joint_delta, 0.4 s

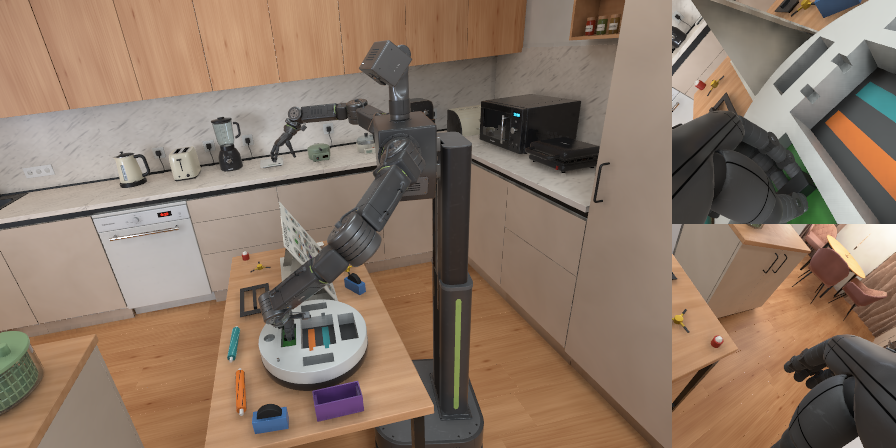R joints 119 73 -123 64 127 -62 -49, 537 -524 1225, 0 0 -100, 86 51 0, 81, tips 13 -10 103, 18 89 104, 3 90 105, -11 90 102, -24 88 86. L joints 59 62 -100 75 135 -46 -103, 439 336 909, 2 -1 -100, -12 99 -1, 10, tips 13 -28 104, 20 -50 105, 6 -50 105, -9 -36 47, -18 -35 43. Torso joints 904. Base. Camera 186 1238 1661, 8 -91 -41, -99 -4 -11

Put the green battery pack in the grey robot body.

L500500500501500501501508t500504500i500496500m500496500r500500500l500500500 B500500500
